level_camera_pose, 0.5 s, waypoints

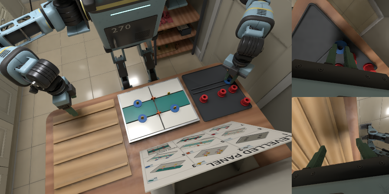R -351 595 320, 1 100 -1, -30 1 95, 81. L 358 673 472, 0 100 -1, 74 0 -68, 20. Base. Camera 701, -6 86 50, 100 7 0
R412649330501600499470501595081 L590668368500600499574500432020 B500500500

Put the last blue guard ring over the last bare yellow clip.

L591669369500600499574499432020
